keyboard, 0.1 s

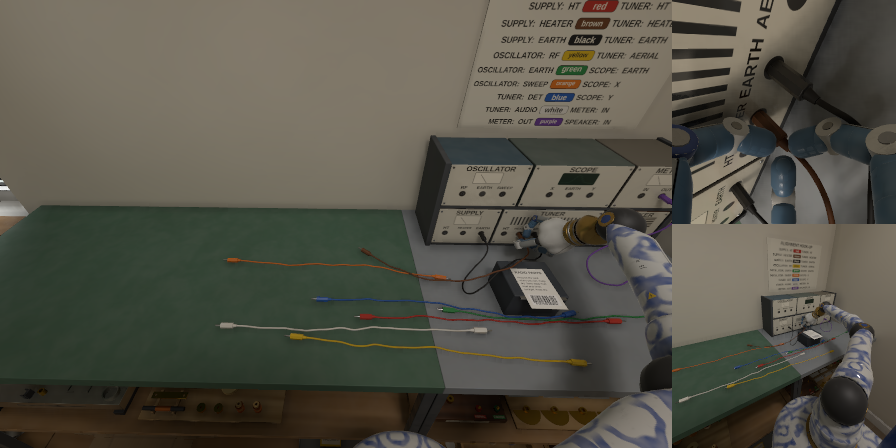R 527 571 631, -17 74 65, -20 62 -76, 12, tips 0 -15 132, 12 6 131, -12 7 132. Base. Head 1 39. Camera 621, 0 63 78, 100 0 0

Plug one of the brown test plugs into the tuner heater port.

> z9 index 1 1 0
